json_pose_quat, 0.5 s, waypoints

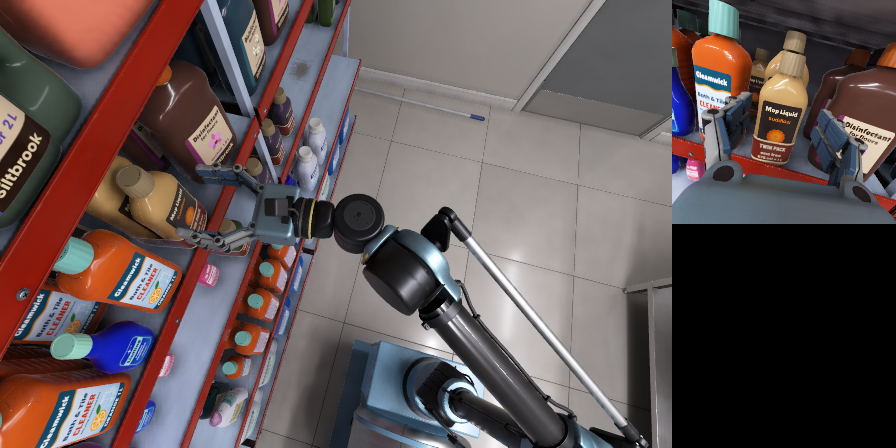R 438 616 1458, -13 99 0, 99 13 0, 93. Camera 290 351 1959, 33 9 -94, 27 -96 0
{"arm": {"position": [0.438, 0.616, 1.458], "rotation": [0.532, -0.466, -0.533, -0.465], "gripper": 0.093}}

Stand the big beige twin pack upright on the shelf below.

{"arm": {"position": [0.426, 0.710, 1.456]}}
